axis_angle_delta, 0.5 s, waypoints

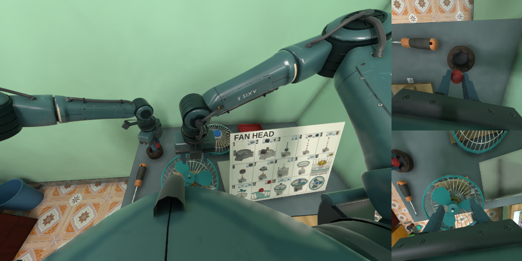R 330 -39 973, 0 0 -100, -7 -100 0, 60. L 486 122 875, 0 0 -100, 94 -34 0, 26. Base. Head -8 48. Camera 107 -11 1367, 66 -9 -74, -14 -99 0

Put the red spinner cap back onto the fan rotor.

right position: 9.3 -6.5 -2.9; rotation: -0.81 0.58 -0.09 0.2
left position: -2.8 -2.1 4.3; rotation: -0.01 -0.01 -1.00 13.6; gripper: 0.0
base: 0.0 0.0 0.0
